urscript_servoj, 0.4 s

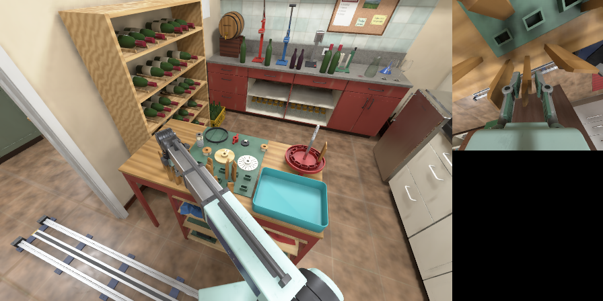R joints -27 91 115 129 0 -91 79, 676 322 103, 0 0 -100, -79 -61 0, 28. Torso joints 623. Base. Camera 37 157 828, 72 -11 -69, -15 -99 0
servoj([-0.4755, 1.5814, 0.115, 0.129, -0.0019, -1.5812, 1.3857])
rq_move(181)
set_torso([0.623])
set_base([0.000, 0.000, 0.0000])

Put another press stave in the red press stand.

servoj([-0.4754, 1.5757, 0.115, 0.128, -0.0019, -1.5743, 1.3856])
set_base([0.000, 0.000, 0.0001])
